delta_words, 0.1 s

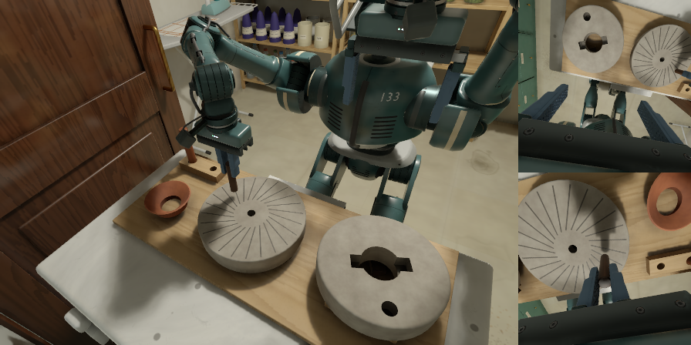R -100 431 490, -1 100 1, -85 -1 52, 17. L 171 224 378, 0 100 0, -85 0 53, 110. Base. Camera 588, -5 67 74, 100 8 0

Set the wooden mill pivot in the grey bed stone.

R right 17 down 1 near 33 tipaway 0 close 17 L right 0 B500500500
